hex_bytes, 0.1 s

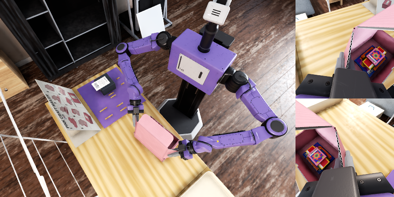R -54 1054 420, 2 63 -77, -99 -11 -11, 7. L 147 1053 241, -77 62 -10, -4 11 99, 7. Base. Camera 2000, 2 87 50, 100 -2 0

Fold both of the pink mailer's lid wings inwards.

8037E18037298018CDFDA8008248028C780073BFFF800800800
